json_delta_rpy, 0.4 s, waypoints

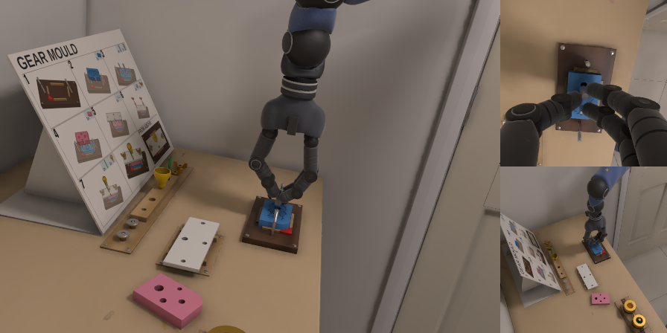R 755 -363 890, -2 -2 -100, -90 -43 2, 2, tips 0 -13 176, 15 13 178, -15 9 177. Base. Camera 438 355 1243, 44 -81 -38, -84 -52 16

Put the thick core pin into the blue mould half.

{"arm": {"position": {"x": 0.9, "y": -1.8, "z": -7.5}, "rotation": {"roll": -0.4, "pitch": 0.4, "yaw": 0.0}, "grip": 0.00, "thumb": {"thumb_x": 0.0, "thumb_y": 3.6, "thumb_z": -1.3}, "index": {"index_x": 0.0, "index_y": -3.9, "index_z": -1.6}, "middle": {"middle_x": 0.0, "middle_y": 0.6, "middle_z": -0.1}}}
